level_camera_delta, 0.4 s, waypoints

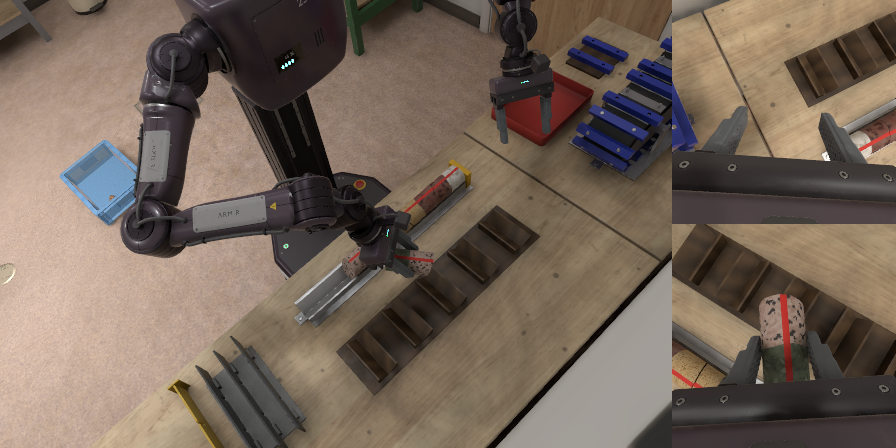R -11 864 425, 50 86 -12, -23 0 -97, 47. L 249 806 667, 10 82 -57, -99 0 -16, 76. Base. Camera 982, -16 84 51, 98 18 0

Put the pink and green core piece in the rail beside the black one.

R441500495492452500487 L500500500 B500500500
